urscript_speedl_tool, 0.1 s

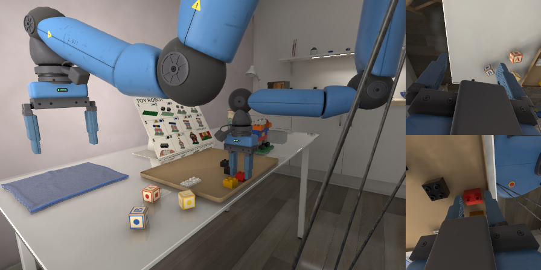R 112 248 658, 0 100 0, 77 0 -64, 41. L -289 94 453, 0 100 0, 71 0 70, 94. Base. Camera 276, 0 19 98, 100 3 0

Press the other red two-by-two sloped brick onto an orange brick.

speedl(in_tool([0.000, 0.000, 0.000, 0.00, 0.00, 0.00]), a=5) # right
rq_move(251) # right
speedl(in_tool([0.000, 0.000, 0.000, 0.00, 0.00, 0.00]), a=5) # left
rq_move(0) # left
set_base([0.000, 0.000, 0.00])
